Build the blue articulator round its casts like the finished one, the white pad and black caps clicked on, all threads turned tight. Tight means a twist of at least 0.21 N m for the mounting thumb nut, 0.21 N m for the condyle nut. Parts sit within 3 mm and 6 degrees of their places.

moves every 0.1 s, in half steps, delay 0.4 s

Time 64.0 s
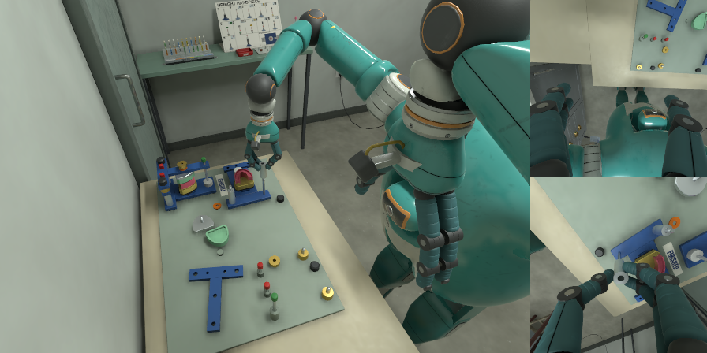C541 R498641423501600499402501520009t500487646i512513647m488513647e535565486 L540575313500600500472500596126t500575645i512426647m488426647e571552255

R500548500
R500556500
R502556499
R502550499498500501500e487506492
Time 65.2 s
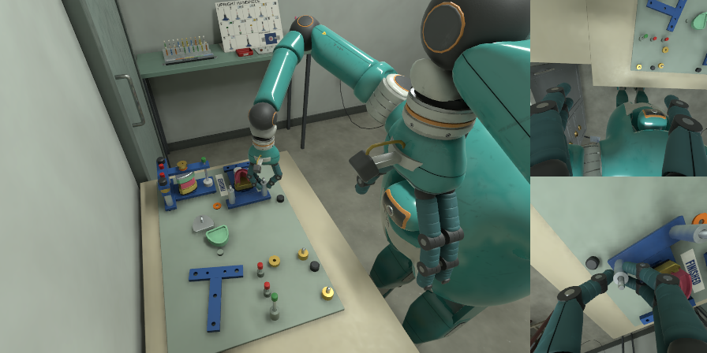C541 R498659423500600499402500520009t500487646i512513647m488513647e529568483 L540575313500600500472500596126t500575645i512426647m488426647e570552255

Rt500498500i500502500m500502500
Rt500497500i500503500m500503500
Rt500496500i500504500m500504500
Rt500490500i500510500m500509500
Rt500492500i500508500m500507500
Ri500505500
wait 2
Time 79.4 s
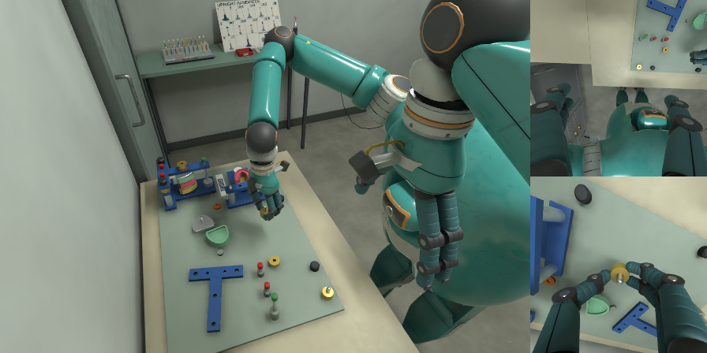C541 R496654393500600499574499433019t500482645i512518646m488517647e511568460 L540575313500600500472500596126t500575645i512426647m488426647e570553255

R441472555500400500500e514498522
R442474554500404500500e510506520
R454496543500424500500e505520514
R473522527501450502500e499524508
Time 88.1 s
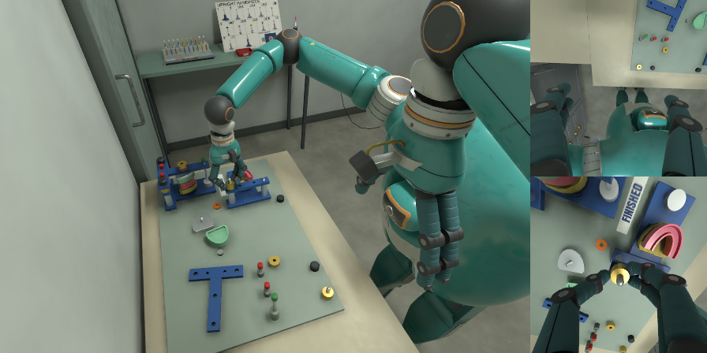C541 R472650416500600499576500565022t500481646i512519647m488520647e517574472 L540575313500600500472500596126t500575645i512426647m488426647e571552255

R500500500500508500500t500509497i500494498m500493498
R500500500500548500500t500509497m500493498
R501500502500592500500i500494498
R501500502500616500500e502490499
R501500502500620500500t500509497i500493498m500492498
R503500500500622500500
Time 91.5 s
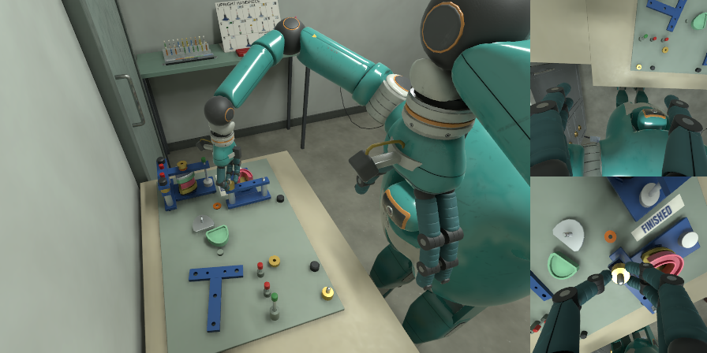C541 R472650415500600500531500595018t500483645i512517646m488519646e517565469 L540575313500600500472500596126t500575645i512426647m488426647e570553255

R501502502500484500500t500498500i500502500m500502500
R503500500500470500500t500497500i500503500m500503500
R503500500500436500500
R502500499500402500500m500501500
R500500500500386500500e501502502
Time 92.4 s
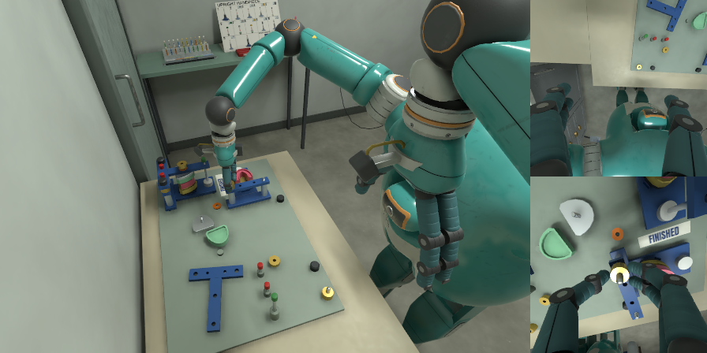C541 R472651415500600500485500599025t500479645i512520646m488522646e517567470 L540575313500600500472500596126t500575645i512426647m488426647e570553255

R500500503500382500500
R501500502500382500500
R501502502500384500500e501504504
R500500503500384500500
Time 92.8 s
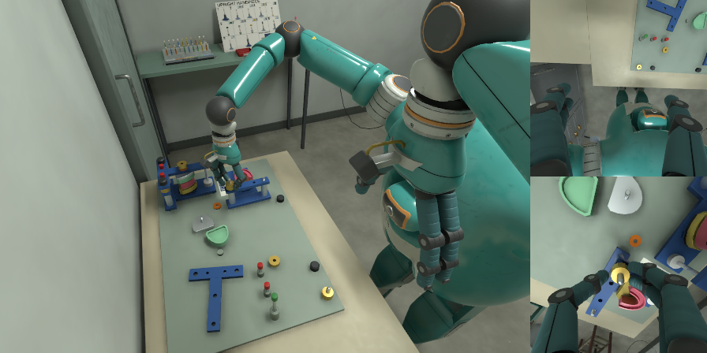C541 R473651415500600500416500554027t500477645i512521646m488522646e517568470 L540575313500600500472500596126t500575645i512426647m488426647e570553255

R500500503500384500500m500501500
R500500503500384500500e500504503
R498500501500384500500
R498500501500382500500
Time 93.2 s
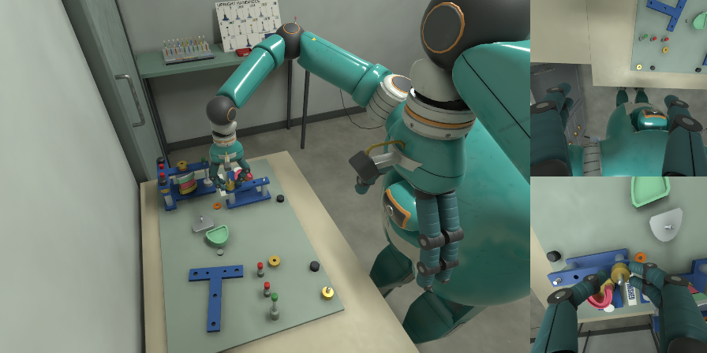C541 R473651416500600500404500470028t500477645i512522646m488522646e518569471 L540575313500600500472500596126t500575645i512426647m488426647e570553255

R498500501500382500500e500506503
R497500502500382500500
R497500500501382502500e500500500
R497500500501382502500
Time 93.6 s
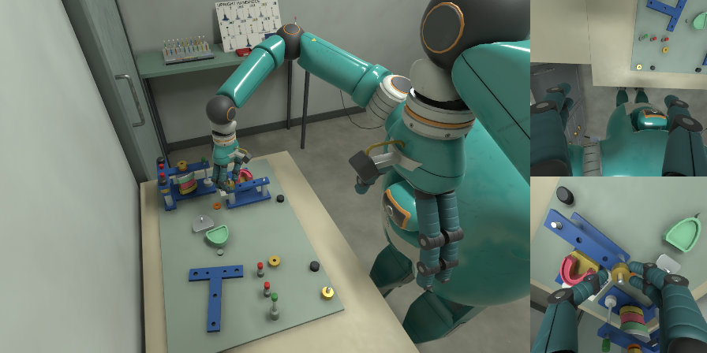C541 R473651416500600499460500409028t500477645i512522646m488523646e518570472 L540575313500600500472500596126t500575645i512426647m488426647e570553255

R499500498500382500500
R500502500500384500500
R497500500500384500500e500500500
R499500498500384500500
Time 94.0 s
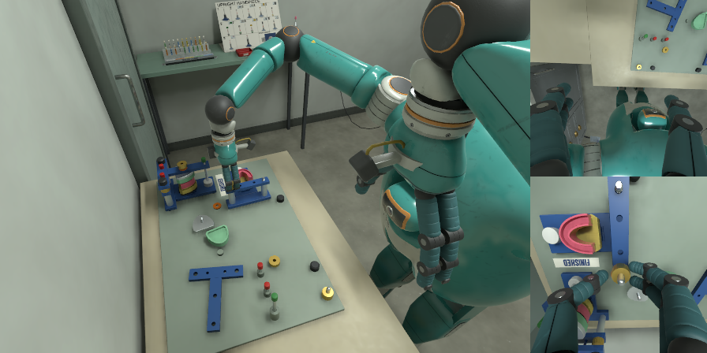C541 R472651417500600500544500410028t500477645i512522646m488523646e518572472 L540575313500600500472500596126t500575645i512426647m488426647e570553255

R499500496500384500500
R500502497500382500500
R499500498500390500500e498504501
R500500500500430500500
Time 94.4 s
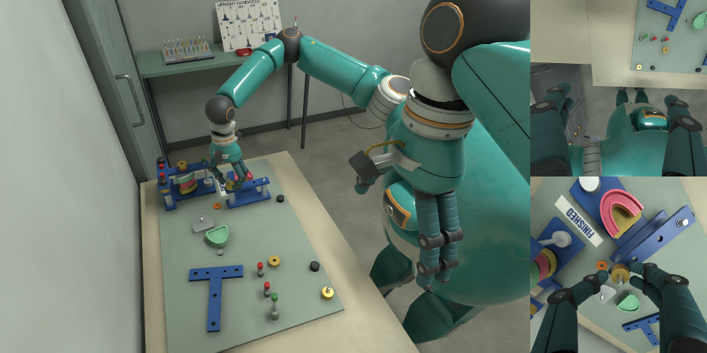C541 R472651416500600500597500475028t500477645i512522646m488523646e517573473 L540575313500600500472500596126t500575645i512426647m488426647e571552255

hold
hold
hold
hold
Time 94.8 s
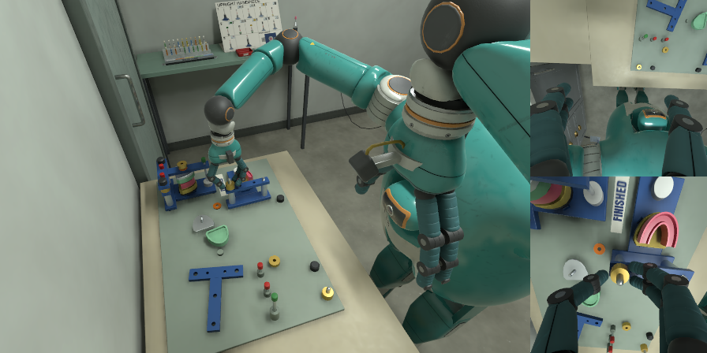C541 R472651416500600499583500556028t500477645i512522646m488523646e517574472 L540575313500600500472500596126t500575645i512426647m488426647e570553255

hold
Rt500504500i500496500m500496500
hold
Ri500496500m500496500
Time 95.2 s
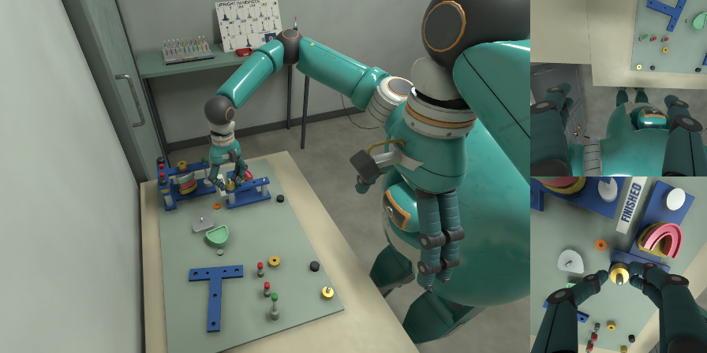C541 R472651416500600499576500564028t500477645i512522646m488523646e517574473 L540575313500600500472500596126t500575645i512426647m488426647e570553255

Rt500504500i500496500m500496500
Rt500499500i500496500m500501500
Rt500501500i500499500m500499500
Rt500505498i500497499m500496499
Rt500510497i500494498m500492498
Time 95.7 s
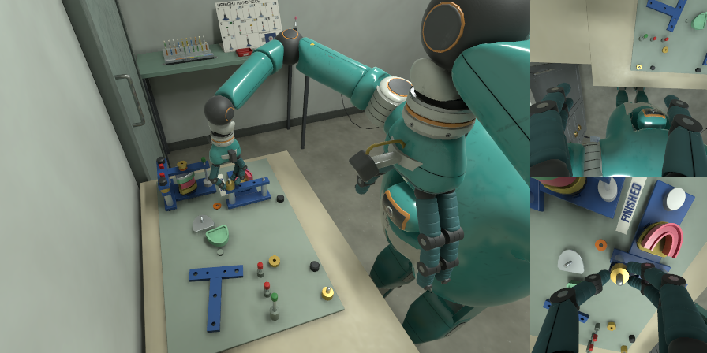C541 R472651416500600499577500564021t500480645i512518646m488520647e517574473 L540575313500600500472500596126t500575645i512426647m488426647e570553255

R500500500500526500500m500493498
R500502500500572500500i500493498m500493498
R501502502500606500500t500509497m500493498e500492497
R501502502500616500500
R501502502500620500500t500510496i500492497m500492497
R501502502500620500500e499498498
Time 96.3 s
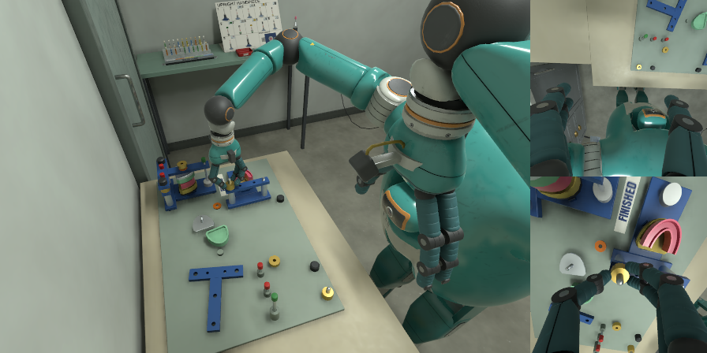C541 R472651416500600499585500552019t500482645i512517646m488519646e517574473 L540575313500600500472500596126t500575645i512426647m488426647e570553255

R501502502500620500500t500512496i500491497m500491497
R501502502500620500500e500492497
R501500502500620500500
R502502499500620500500
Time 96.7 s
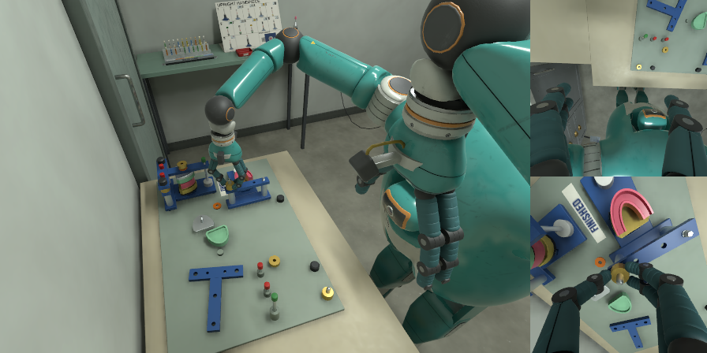C541 R472651416500600500595500470018t500482645i512516646m488518646e517573472 L540575313500600500472500596126t500575645i512426647m488426647e570553255

R502502499500620500500e499496498
R502502499500620500500
R502502499500620500500e500492497
R502502499500620500500
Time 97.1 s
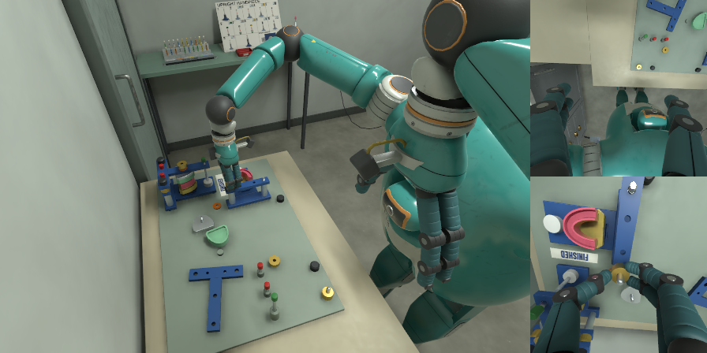C541 R472651416500600500538500407018t500482645i512517646m488518646e518571472 L540575313500600500472500596126t500575645i512426647m488426647e571552255

R502502499500620500500
R500502497500620500500e499494498
R500502497500620500500
R500502497500622500500
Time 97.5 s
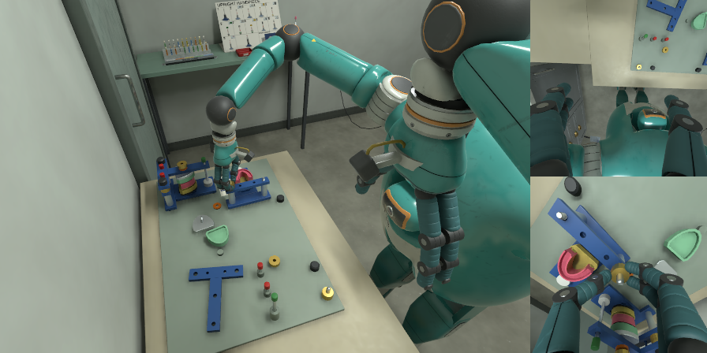C541 R473651416500600500453500412018t500482645i512517646m488518646e518571472 L540575313500600500472500596126t500575645i512426647m488426647e570553255

R499502498498620501500e498492497
R499502498500620500500
R499502498500620500500
R499502498500620500500e498492497
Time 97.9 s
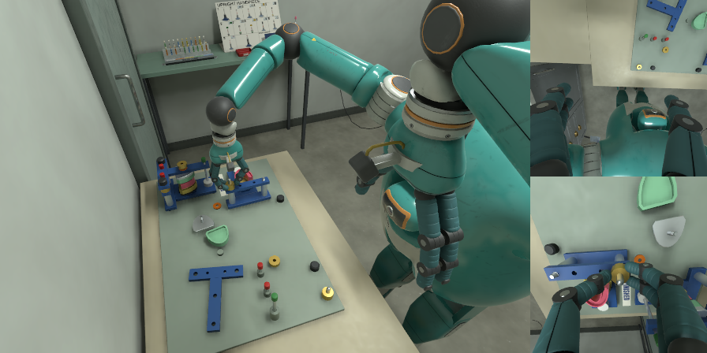C541 R473651416500600500402500481018t500482645i512517646m488518646e517569471 L540575313500600500472500596126t500575645i512426647m488426647e570553255

R499502498500620500500
R499502498500620500500
R500502500500620500500e499490496
R500502500500620500500
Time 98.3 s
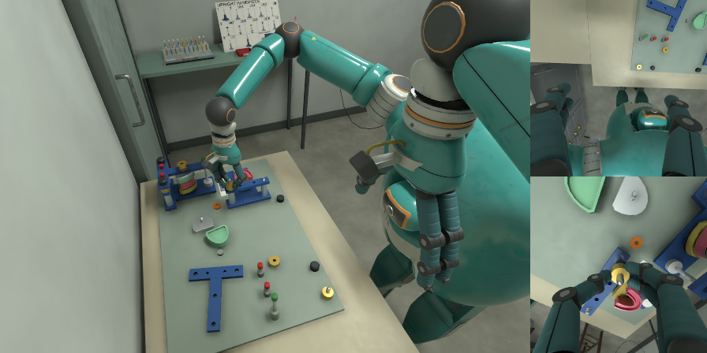C541 R472651415500600500423500563018t500482645i512517646m488518646e517568470 L540575313500600500472500596126t500575645i512426647m488426647e570553255

R500502500500594500500
R500502500500546500500
R502502499500514500500
hold
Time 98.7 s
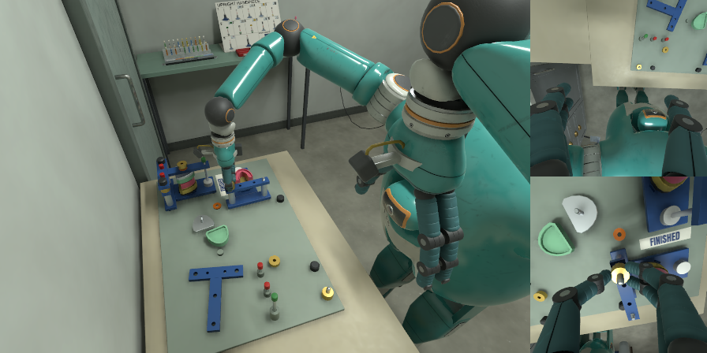C541 R472651415500600500500500600018t500482645i512517646m488518646e517567469 L540575313500600500472500596126t500575645i512426647m488426647e571552255

hold
hold
R500502500500496500500t500506498i500495498m500495499
R500502500500492500500t500501500i500499500m500499500
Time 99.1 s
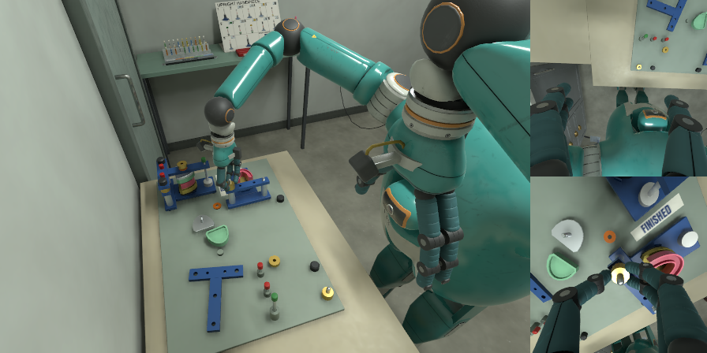C541 R472651415500600500532500595018t500483645i512517646m488518646e517566469 L540575313500600500472500596126t500575645i512426647m488426647e571552255

R502502499500484500500t500498500i500502500m500501500
R502502499500470500500t500497500i500503500m500503500
R503502500500434500500t500497500i500503500m500504500e500500503
R503500500500400500500m500503500
R500498500500386500500m500501500
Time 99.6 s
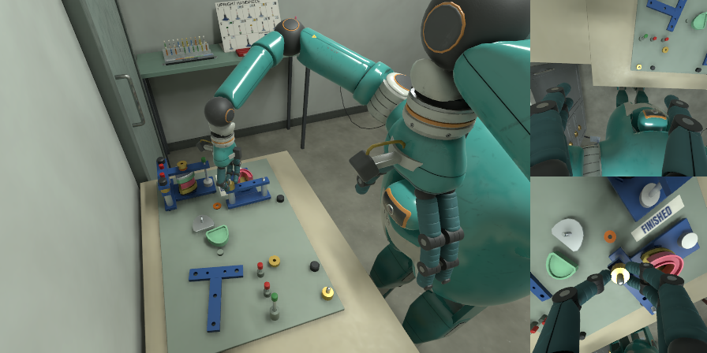C541 R472651415500600500528500596019t500482645i512518647m488519646e517566469 L540575313500600500472500596126t500575645i512426647m488426647e571552255

R501498502500382500500t500499500i500501500m500499500e499506506
R501500502499384498500t500499500i500501500m500499500
R503500500499382498500
R501498502500382500500t500499500i500501500e501502504
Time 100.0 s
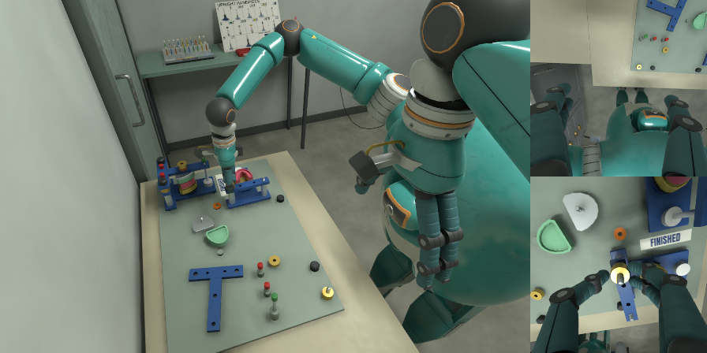C541 R472651415500600500474500597026t500478646i512521647m488522646e517567469 L540575313500600500472500596126t500575645i512426647m488426647e571552255

R501500502500382500500m500501500
R501500502500384500500t500499500
R500500503500384500500e501504504
R500500503500382500500
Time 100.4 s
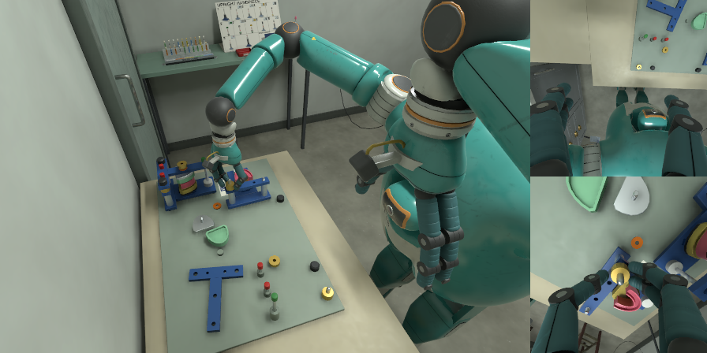C541 R473651416500600500410500543027t500478646i512522647m488522646e517569470 L540575313500600500472500596126t500575645i512426647m488426647e571552255

R500500503500382500500
R500500503500384500500e500506503
R498502501500384500500
R498500501500384500500
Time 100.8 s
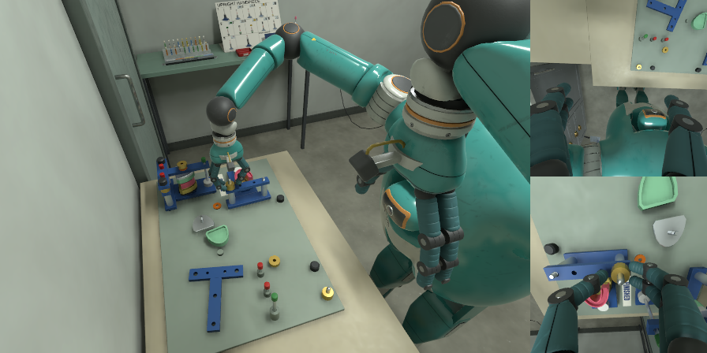C541 R473651416500600500408500460028t500477646i512522647m488522646e518569471 L540575313500600500472500596126t500575645i512426647m488426647e570552255

R497500502500384500500e501500502
R498500501500382500500
R497500500500382500500
R497504500502382499500
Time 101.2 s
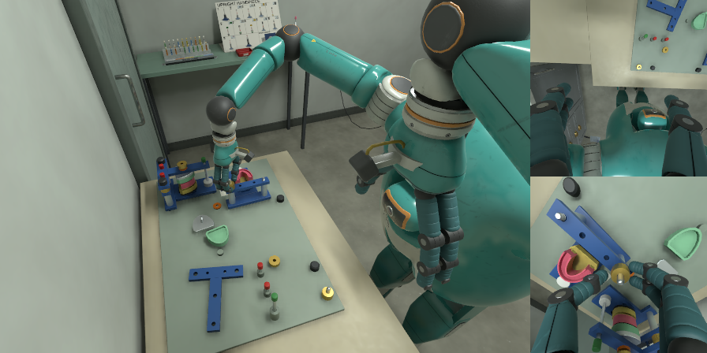C541 R473651416500600500471500404029t500477646i512522647m488523646e518571472 L540575313500600500472500596126t500575645i512426647m488426647e570553255

R497500500500384500500e497504500
R499500498500382500500
R499500498500384500500
R498496497498382501500e500500500
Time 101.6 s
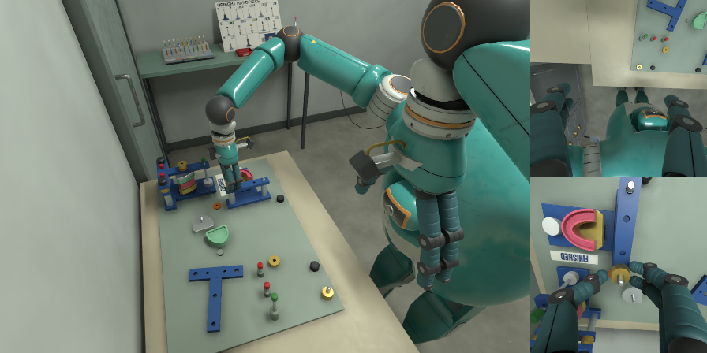C541 R472651417500600500554500416029t500477646i512522647m488523646e518572472 L540575313500600500472500596126t500575645i512426647m488426647e571552255

R502500499500384500500
R500500497500382500500
R500502497500390500500e499502498
R500500500500430500500
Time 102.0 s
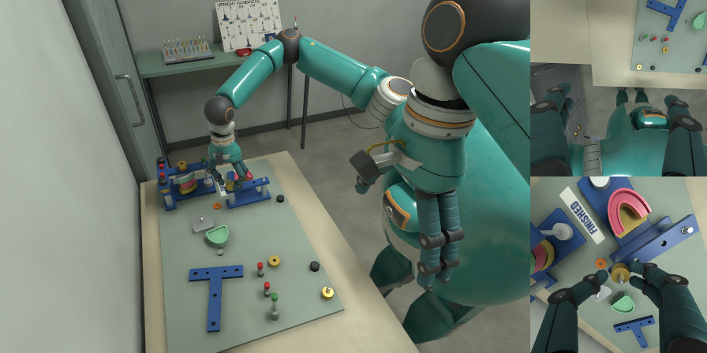C541 R472651416500600500599500487029t500477646i512522647m488523646e517573472 L540575313500600500472500596126t500575645i512426647m488426647e570553255

R500498500501474502500
hold
R499500498500500500500
hold
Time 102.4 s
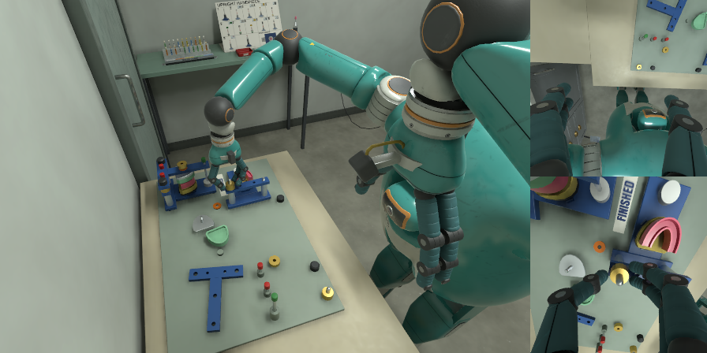C541 R472651416500600500579500562029t500477646i512522647m488523646e517574472 L540575313500600500472500596126t500575645i512426647m488426647e570553255

R500500500t500504500i500495500m500496500
Rt500505500m500495500
Rt500505500i500495500
Rt500505500i500494500m500495500
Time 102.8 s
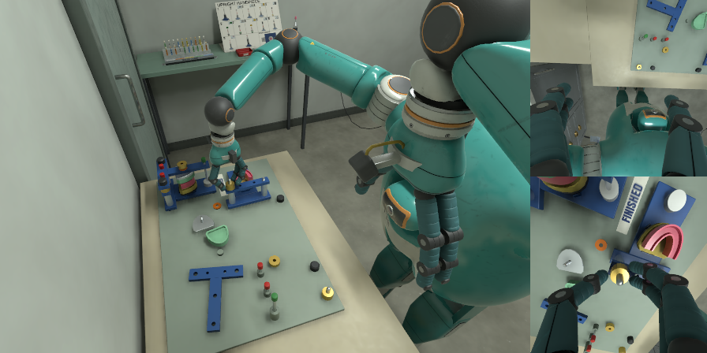C541 R472651416500600500575500566029t500477646i512522647m488523646e517574472 L540575313500600500472500596126t500575645i512426647m488426647e571552255

Rt500501500i500499500m500499500
Rt500506498i500496499m500496499
Rt500511496i500492497m500492497
Rt500514494i500490496m500490496
R500502500500508500500
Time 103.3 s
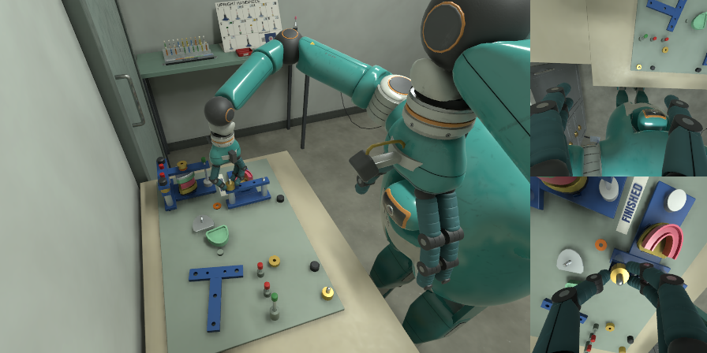C541 R472651416500600500575500566021t500480646i512518647m488519647e517574472 L540575313500600500472500596126t500575645i512426647m488426647e571552255

R500502500500548500500t500513495i500490497m500489497
R500500500500594500500i500490497
R500500500497616500500
R501502502498620501500e503490500
R501502502500620500500
R500502500500620500500
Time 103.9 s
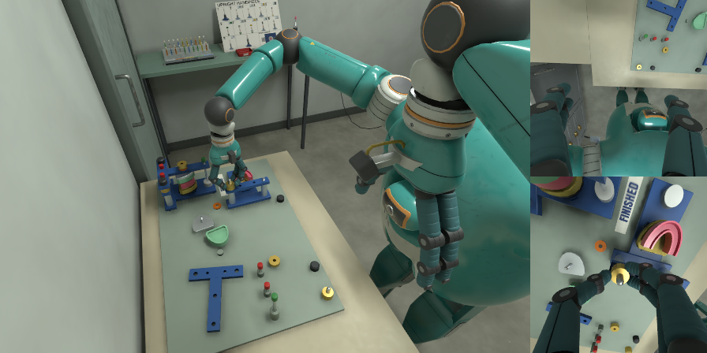C541 R472651416500600500584500554018t500482645i512517647m488518646e517574472 L540575313500600500472500596126t500575645i512426647m488426647e571552255

R501502502499620498500
R501502502499620498500e500490497
R500502500500620500500
R502502499502622499500
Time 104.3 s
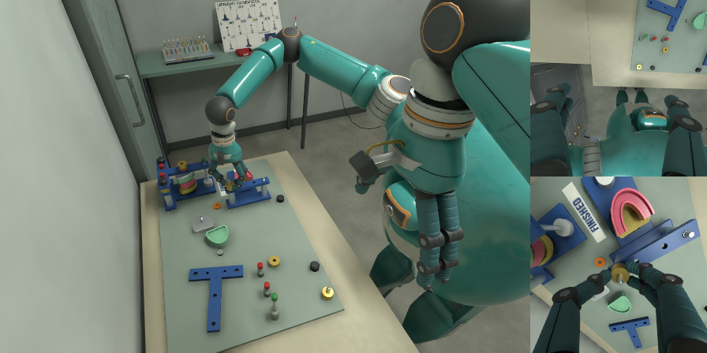C541 R472651416500600499596500472018t500482645i512517647m488518647e517573472 L540575313500600500472500596126t500575645i512426647m488426647e570553255

R502502499500620500500
R502502499500620500500e499496498
R502502499500622500500
R502502499500620500500e499492496
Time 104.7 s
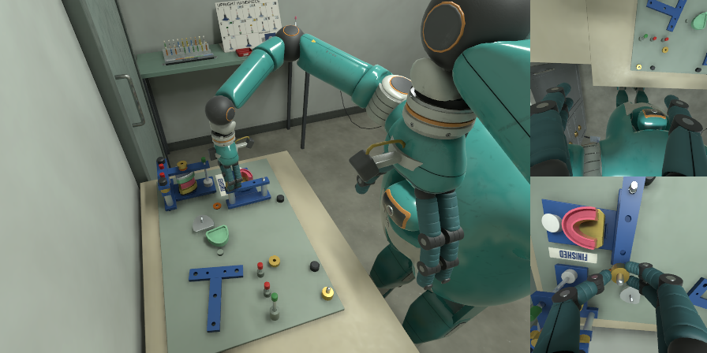C541 R472651416500600499539499408018t500482645i512517647m488518647e518571472 L540575313500600500472500596126t500575645i512426647m488426647e570553255

R502502499499620498500
R500502497499622498500
R500502497500622500500e497494495
R500502497502618499500
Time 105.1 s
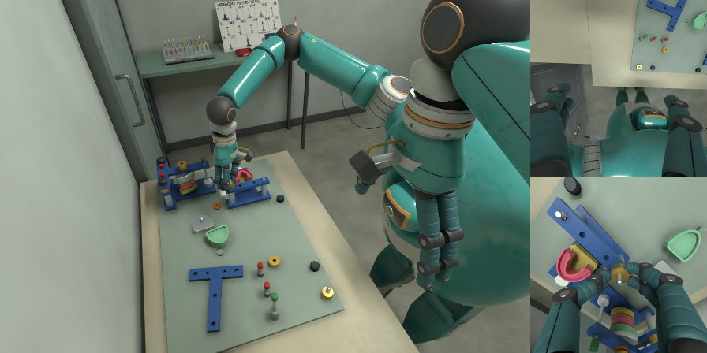C541 R473651416500600499453499412018t500482645i512516647m488518647e518571472 L540575313500600500472500596126t500575645i512426647m488426647e570553255

R499502498499620498500
R499502498499620498500e497492495
R499502498500618500500
R499502498502620499500
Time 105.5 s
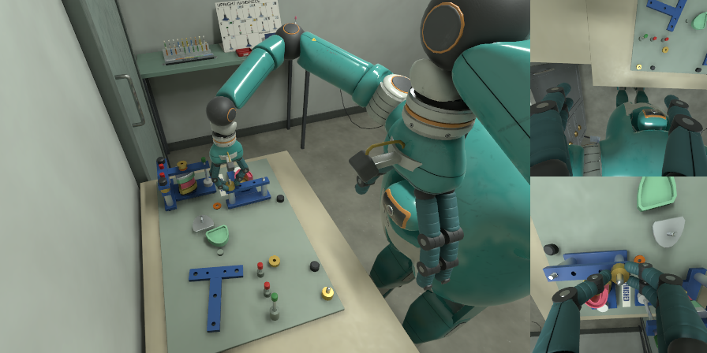C541 R473651416500600499402500480018t500482645i512516647m488518647e518569471 L540575313500600500472500596126t500575645i512426647m488426647e570553255

R499502498500620500500e497494495
R499502498500620500500
R499502498500622500500e498490494
R499502498499614498500
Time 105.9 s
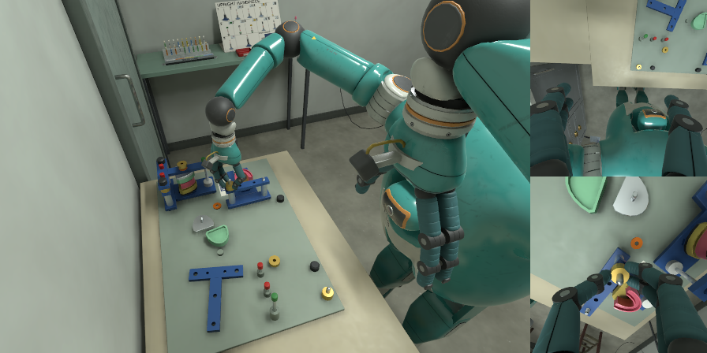C541 R472651415500600499422500563018t500482645i512516647m488518647e517568470 L540575313500600500472500596126t500575645i512426647m488426647e570552255

R499502498499570498500
R500502497500526500500
hold
hold
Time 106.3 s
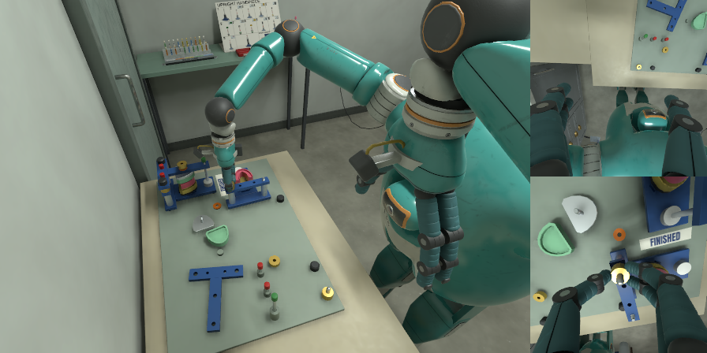C541 R472651415500600500500500600018t500482645i512517647m488518647e517567469 L540575313500600500472500596126t500575645i512426647m488426647e571552255

R502502499t500509497i500492497m500491497
R500502500499494498500t500503499i500497499m500497499
R502502499499484498500t500499500i500501500m500501500
R502502499498468501500t500498500i500502500m500502500
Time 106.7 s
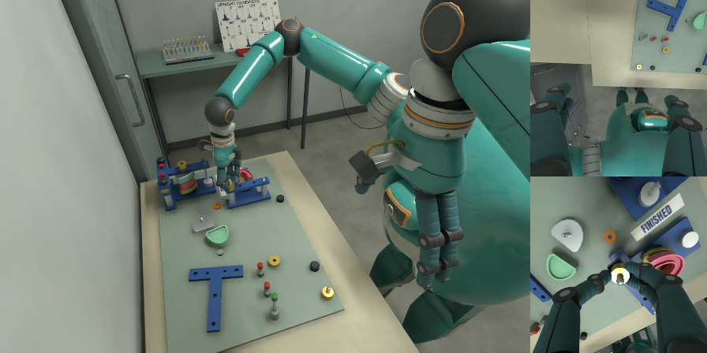C541 R472651415500600500531500595018t500482645i512517647m488518647e517566469 L540575313500600500472500596126t500575645i512426647m488426647e571552255

R502500499498436501500t500497500i500503500m500503500e500500503
R502500499500404500500t500497500i500503500m500504500
R502500499500390500500t500497500m500503500
R503500500500388500500t500499500e499506506
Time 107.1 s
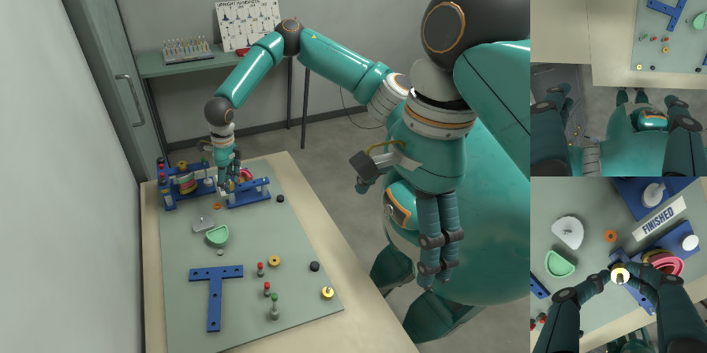C541 R472651415500600500524500597021t500481645i512518647m488519647e517566469 L540575313500600500472500596126t500575645i512426647m488426647e571552255

R501500502500386500500t500499500i500502500
R501500502498386501500m500499500e501502504
R501498502498388501500
R501498502501386502500
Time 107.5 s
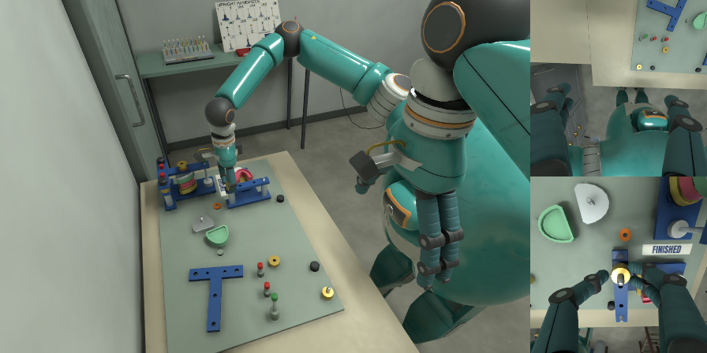C541 R472651415500600499457501590028t500477646i512521647m488523647e517568469 L540575313500600500472500596126t500575645i512426647m488426647e571552255

R500502503501386502500
R500502503500386500500i500499500e500504503
R500500503500388500500
R501498502500388500500
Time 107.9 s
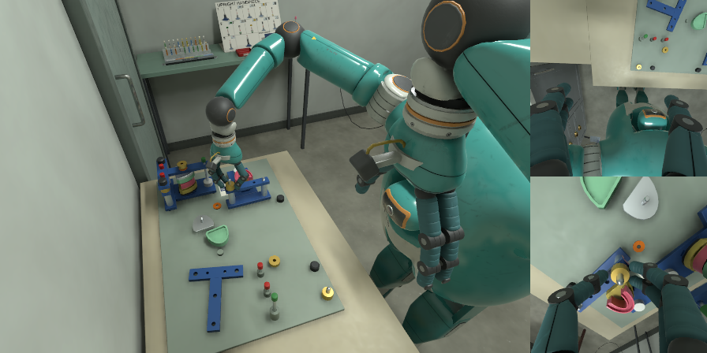C541 R473651415500600499404500529029t500477646i512523647m488523647e517568470 L540575313500600500472500596126t500575645i512426647m488426647e571552255

R501500502500388500500e500506503
R500502503500388500500
R497500502500388500500
R497500502500388500500e500498500
